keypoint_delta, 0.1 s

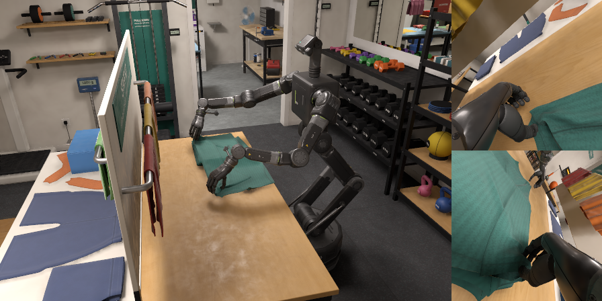R -224 968 2163, -33 94 -8, 4 -8 -100, 17, tips 15 31 124, 21 64 126, 4 61 125, -13 58 122, -28 60 109. L -80 993 1580, -7 100 -2, 90 7 43, 50, tips 15 -14 124, 21 -79 125, 4 -79 126, -13 -80 121, -27 -81 109. Base. Camera 1837, -2 44 90, 100 3 0

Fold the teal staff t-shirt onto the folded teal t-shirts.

R505482504500501505500500496t500500500i500500500m500500500r500500500l500500500 L503483499501500500501500500t500500500i500500500m499501501r500500500l500500500 B500500500
